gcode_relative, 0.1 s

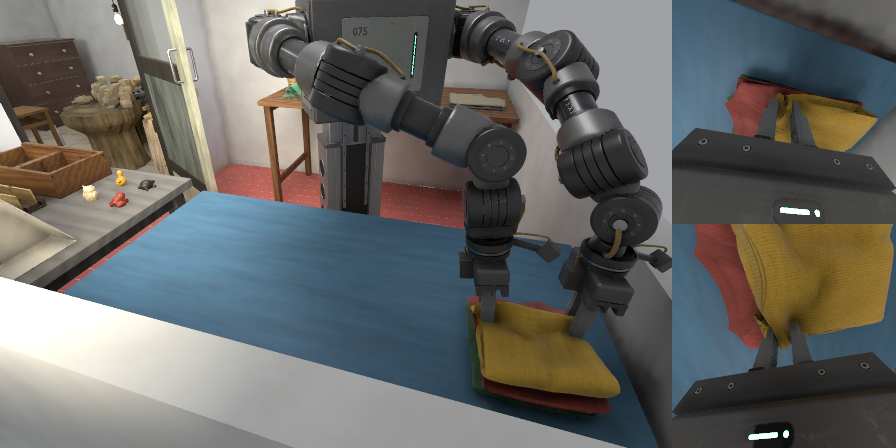R 635 9 65, 16 11 -98, 86 -50 9, 18. L 704 131 65, 7 -5 -100, 86 -50 8, 18. Base. Camera 976 -359 527, -81 22 -54, 27 96 -1

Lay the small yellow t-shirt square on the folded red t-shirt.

T1 G91 G1 X-1.1 Y0.5 Z0.3 A0.2 B0.3 C0.0 S27.1
T2 G91 G1 X-1.1 Y0.5 Z0.0 A0.2 B0.3 C0.0 S24.9
